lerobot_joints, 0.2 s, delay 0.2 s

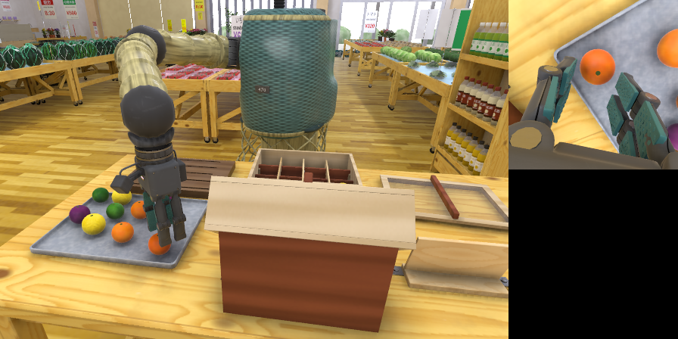R joints 97 1 71 51 108 80 -105, 938 127 59, 0 0 -100, -47 -88 0, 49. Torso joints 558. Base. Camera 1325 509 423, -82 -40 -42, -44 90 0
{"j1.pos": 97.4, "j2.pos": 0.9, "j3.pos": 70.6, "j4.pos": 50.5, "j5.pos": 108.5, "j6.pos": 80.2, "j7.pos": -105.3, "grip.pos": 44, "t1.pos": 558.3, "forward.pos": 0.0, "left.pos": 0.0, "turn_left.pos": 0.0}

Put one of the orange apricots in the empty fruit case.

{"j1.pos": 96.8, "j2.pos": 0.9, "j3.pos": 70.4, "j4.pos": 50.5, "j5.pos": 108.2, "j6.pos": 79.6, "j7.pos": -105.2, "grip.pos": 44, "t1.pos": 558.3, "forward.pos": 0.0, "left.pos": 0.0, "turn_left.pos": 0.0}
